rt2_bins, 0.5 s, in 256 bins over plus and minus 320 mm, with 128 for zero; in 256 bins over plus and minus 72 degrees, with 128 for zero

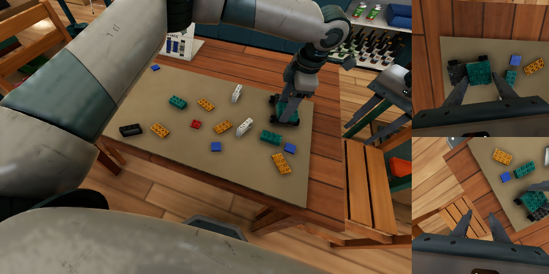R 503 -316 114, 0 0 -100, 71 71 0, 50. L 583 -126 62, 1 0 -100, -99 -10 -1, 72. Base. Camera 123 17 513, 52 15 -84, 27 -96 0

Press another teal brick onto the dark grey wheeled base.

0 128 128 128 128 128 128 156 128 129 135 128 128 128 111 128 128 128
